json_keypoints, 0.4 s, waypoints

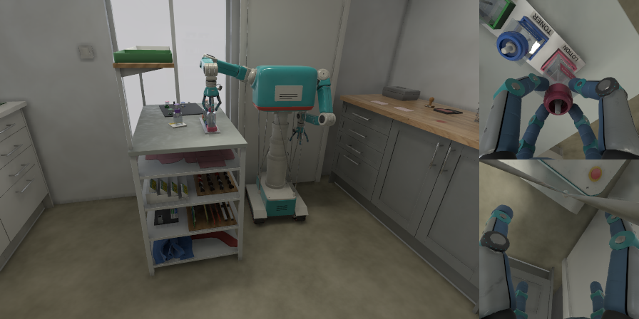R 130 -214 579, -1 0 -100, 98 -21 -1, 126, tips 0 -73 123, 72 0 123, 0 72 123, -72 0 123. L -392 533 987, 0 0 -100, 11 -99 0, 35, tips 0 24 122, 25 0 123, 0 -24 123, -25 0 123. Base. Camera -1876 575 1356, 90 -13 -42, -13 -99 2
{"right": {"points": [131.2, -214.2, 699.5, 58.9, -199.1, 580.0, 201.7, -229.7, 579.0], "thumb": [0.0, -72.6, 123.2], "index": [72.4, 0.0, 123.3], "middle": [0.0, 72.4, 123.3], "ring": [-72.4, 0.0, 123.3]}, "left": {"points": [-391.8, 532.7, 1107.0, -388.9, 505.7, 986.9, -394.8, 560.6, 987.1], "thumb": [0.0, 24.3, 122.3], "index": [24.7, 0.0, 122.7], "middle": [0.0, -24.4, 122.6], "ring": [-24.9, 0.0, 122.6]}, "base": [0.0, 0.0, 0.000]}

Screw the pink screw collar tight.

{"right": {"points": [131.3, -214.1, 699.5, 59.0, -199.1, 580.0, 201.8, -229.7, 578.9]}, "left": {"points": [-392.0, 533.1, 1106.9, -370.1, 520.1, 986.9, -413.5, 546.5, 986.9], "thumb": [0.0, 21.8, 123.3], "index": [21.2, 0.0, 123.7], "middle": [0.0, -21.5, 123.7], "ring": [-21.5, 0.0, 123.6]}}
